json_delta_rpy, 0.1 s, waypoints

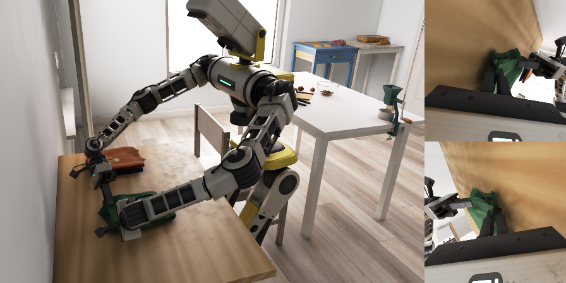R 538 3 30, -4 76 -64, 11 -64 -76, 8. L 534 132 31, 4 -76 -65, -5 -65 76, 8. Base. Camera 728 1042 710, -44 -80 -41, -88 47 3

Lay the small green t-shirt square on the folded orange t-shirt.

{"right": {"position": {"x": 1.3, "y": 0.8, "z": 5.8}, "rotation": {"roll": 0.4, "pitch": -2.0, "yaw": 1.8}}, "left": {"position": {"x": 0.7, "y": 0.1, "z": 6.0}, "rotation": {"roll": -0.5, "pitch": -1.8, "yaw": -1.7}, "grip": 0.06}, "base": {"forward": 0.2, "left": 0.0, "turn_left": 0.0}}
